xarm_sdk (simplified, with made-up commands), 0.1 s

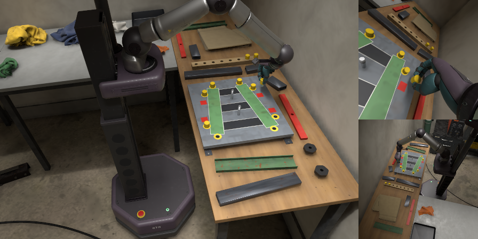R 620 10 958, 0 0 -100, 4 100 0, 17, tips 15 31 124, 24 63 125, 6 64 125, -10 42 56, -22 42 51. Base. Camera 104 -1042 1804, 7 71 -70, 99 -15 -6
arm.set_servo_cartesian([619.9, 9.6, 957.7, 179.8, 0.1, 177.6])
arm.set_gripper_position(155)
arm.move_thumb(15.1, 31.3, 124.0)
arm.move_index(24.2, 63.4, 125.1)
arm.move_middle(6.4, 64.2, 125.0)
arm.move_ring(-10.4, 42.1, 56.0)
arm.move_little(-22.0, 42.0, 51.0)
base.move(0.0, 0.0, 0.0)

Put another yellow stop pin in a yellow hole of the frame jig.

arm.set_servo_cartesian([621.2, -53.4, 947.0, 179.8, 0.1, 177.6])
arm.set_gripper_position(25)
arm.move_thumb(16.1, 45.9, 119.8)
arm.move_index(23.0, 56.5, 123.2)
arm.move_middle(6.1, 56.2, 122.0)
arm.move_ring(-10.6, 42.3, 55.7)
arm.move_little(-21.6, 42.1, 51.1)
